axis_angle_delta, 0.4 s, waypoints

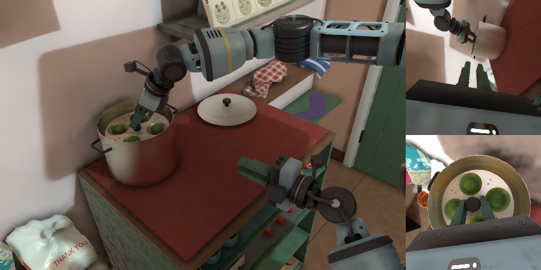R 754 -179 167, 55 14 -82, 25 -97 0, 30. L 415 -59 181, 95 -31 -1, -1 1 -100, 16. Base. Camera 304 495 699, 28 -75 -60, -95 -32 -4

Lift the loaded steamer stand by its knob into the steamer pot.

right position: -0.3 0.0 -1.4; rotation: 0.09 -0.99 0.04 0.2; gripper: 0.0
left position: -0.1 0.0 0.0; rotation: -0.23 -0.97 -0.12 0.1
